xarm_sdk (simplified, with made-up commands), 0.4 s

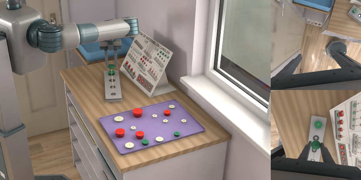R 630 -24 134, 0 0 -100, 75 -66 0, 40. L 385 546 435, 0 0 -100, 0 -100 0, 128. Base. Camera -868 -1659 1238, 63 60 -50, 69 -73 -1
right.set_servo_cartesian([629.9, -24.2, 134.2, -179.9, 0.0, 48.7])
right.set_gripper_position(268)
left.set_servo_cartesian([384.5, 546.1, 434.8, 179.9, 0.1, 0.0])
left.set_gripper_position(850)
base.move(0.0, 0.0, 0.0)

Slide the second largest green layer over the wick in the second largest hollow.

right.set_servo_cartesian([633.3, -21.0, 89.3, -180.0, -0.1, 48.8])
right.set_gripper_position(230)
left.set_servo_cartesian([384.5, 546.0, 434.9, 179.9, 0.2, 0.0])
base.move(0.0, 0.2, 0.0)
